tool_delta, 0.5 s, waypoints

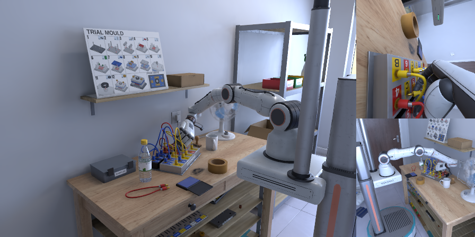R -10 586 1518, -65 74 -21, 24 -6 -97, 0, tips 13 54 151, 27 75 156, 9 64 89, -15 61 80, -31 59 72. Base. Camera 641, 0 25 97, 100 0 0

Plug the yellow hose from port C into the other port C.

R505499502500499502500t515528486i505474480m500500500r500500499l501500500 B500500500
